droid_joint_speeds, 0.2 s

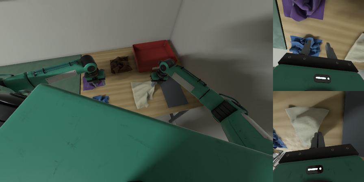R joints 48 13 -70 77 64 -80 26, 555 32 83, -14 25 -96, 47 -84 -28, 2. L joints 12 66 -37 118 58 -82 70, 413 390 130, -1 1 -100, 49 -87 -1, 50. Torso joints 788. Base. Head 18 62. Camera 116 22 779, 44 14 -88, 31 -95 0

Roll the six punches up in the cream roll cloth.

[-0.06, 0.05, 0.03, -0.13, 0.04, 0.11, -0.20, 1.00, 0.00, 0.00, 0.00, 0.00, 0.00, 0.00, 0.00, 0.55, 0.000, 0.000, 0.000, 0.00, 0.00, 0.00]
